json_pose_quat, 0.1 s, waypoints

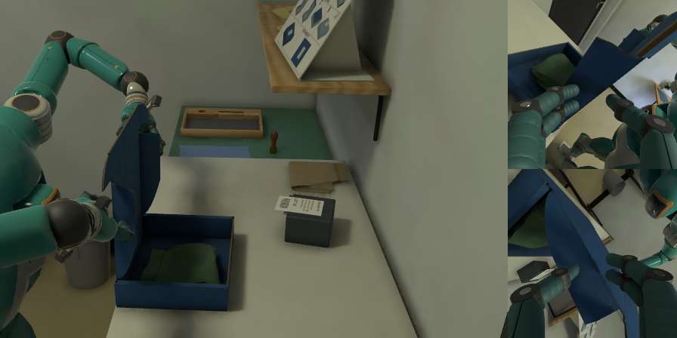R 340 -139 217, 4 88 -47, -83 29 47, 33, tips 0 -25 146, 12 25 147, -12 24 147. L 343 162 214, 22 -88 -42, -73 -44 52, 33, tips 0 26 146, 12 -25 146, -12 -24 147. Base. Camera 594 -1054 765, 1 90 -43, 100 1 4
{"right": {"position": [0.340, -0.139, 0.217], "rotation": [0.259, -0.398, 0.760, 0.444], "gripper": 0.033, "thumb": [0.000, -0.025, 0.146], "index": [0.012, 0.025, 0.147], "middle": [-0.012, 0.024, 0.147]}, "left": {"position": [0.343, 0.162, 0.214], "rotation": [0.443, 0.791, -0.292, 0.304], "gripper": 0.033, "thumb": [0.000, 0.026, 0.146], "index": [0.012, -0.025, 0.146], "middle": [-0.012, -0.024, 0.147]}, "base": [0.000, 0.000, 0.000]}

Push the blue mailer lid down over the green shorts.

{"right": {"position": [0.341, -0.126, 0.217], "thumb": [0.000, -0.025, 0.145]}, "left": {"position": [0.344, 0.146, 0.214], "rotation": [0.445, 0.793, -0.289, 0.298]}}
